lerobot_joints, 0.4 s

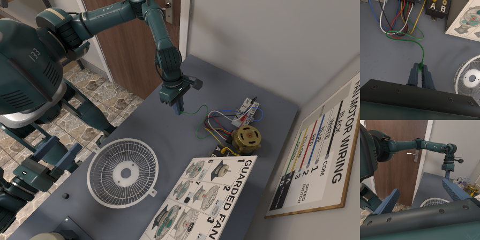R joints 25 19 2 119 -70 90 -61, 364 -92 186, -10 99 -7, 90 12 41, 110. L joints 112 45 -107 91 -81 75 39, 552 227 109, 25 -8 -96, -9 -99 6, 10. Torso joints 274. Base. Camera 738 -115 687, -24 46 -86, 85 52 4
{"right_j1.pos": 25.1, "right_j2.pos": 18.8, "right_j3.pos": 2.3, "right_j4.pos": 119.1, "right_j5.pos": -70.1, "right_j6.pos": 89.7, "right_j7.pos": -61.4, "right_grip.pos": 100, "left_j1.pos": 112.3, "left_j2.pos": 45.1, "left_j3.pos": -107.5, "left_j4.pos": 90.8, "left_j5.pos": -81.2, "left_j6.pos": 74.6, "left_j7.pos": 39.1, "left_grip.pos": 9, "t1.pos": 274.0, "forward.pos": 0.0, "left.pos": 0.0, "turn_left.pos": 0.0}

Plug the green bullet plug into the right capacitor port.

{"right_j1.pos": 25.0, "right_j2.pos": 18.8, "right_j3.pos": 2.3, "right_j4.pos": 119.1, "right_j5.pos": -70.1, "right_j6.pos": 89.7, "right_j7.pos": -61.5, "right_grip.pos": 100, "left_j1.pos": 107.8, "left_j2.pos": 42.8, "left_j3.pos": -107.5, "left_j4.pos": 89.8, "left_j5.pos": -99.1, "left_j6.pos": 54.0, "left_j7.pos": 44.5, "left_grip.pos": 0, "t1.pos": 274.4, "forward.pos": -0.1, "left.pos": 0.0, "turn_left.pos": 0.0}
